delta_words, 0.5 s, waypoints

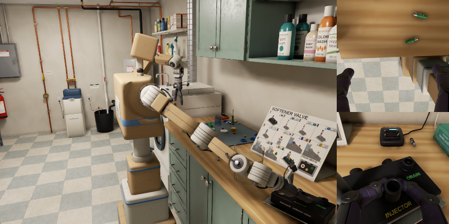R 504 569 838, 83 53 18, 21 0 -98, 7, tips 0 -13 144, 0 11 146. L 66 415 1863, 0 100 0, 29 0 -96, 126, tips 0 75 146, 0 -74 147. Base. Camera 642, -1 26 97, 100 2 0

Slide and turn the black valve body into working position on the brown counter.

R left 15 up 1 cw 3 close 6t500536477i500449457 L right 0 tipaway 0
